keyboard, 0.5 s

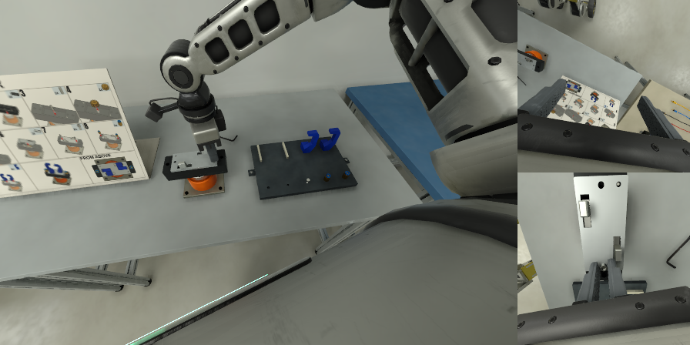R -119 336 300, 0 100 0, -36 0 93, 14. L -472 -37 36, 0 100 0, -92 0 -39, 110. Base. Head -23 54. Camera 457, 0 81 58, 100 0 0

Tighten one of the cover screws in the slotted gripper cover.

R> q31
